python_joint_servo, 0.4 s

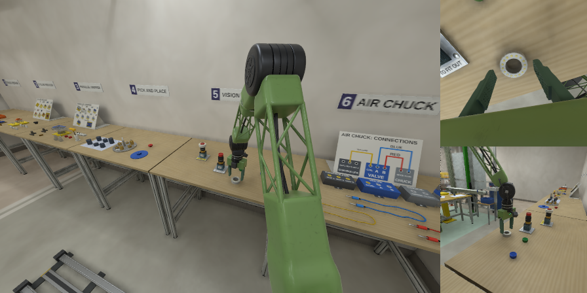R joints -3 31 114 0 34 39, 755 37 39, 0 0 -100, -59 -81 0, 74. Torso joints 529. Base. Camera 31 188 639, 88 -6 -46, -7 -100 0
arm.servo_j([-0.052, 0.547, 1.996, 0.002, 0.597, 0.681])
arm.gripper.move(0.074)
torso.move(0.529)
base.move(0.000, 0.000, 0.000)

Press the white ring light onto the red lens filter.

arm.servo_j([-0.052, 0.571, 2.007, 0.002, 0.563, 0.681])
